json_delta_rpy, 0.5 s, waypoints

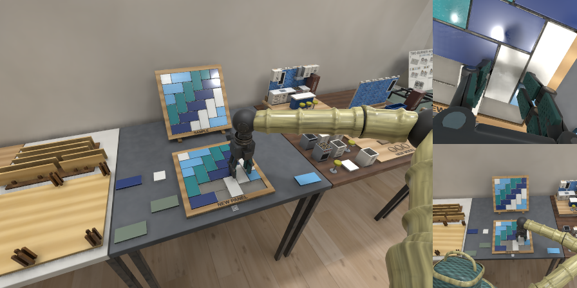R 660 -230 47, -1 0 -100, 16 -99 0, 56. Base. Camera 134 -19 631, 76 -16 -63, -21 -98 0

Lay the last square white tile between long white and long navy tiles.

{"arm": {"position": {"x": 11.4, "y": 54.4, "z": 22.2}, "rotation": {"roll": -0.2, "pitch": 0.1, "yaw": 20.1}}}
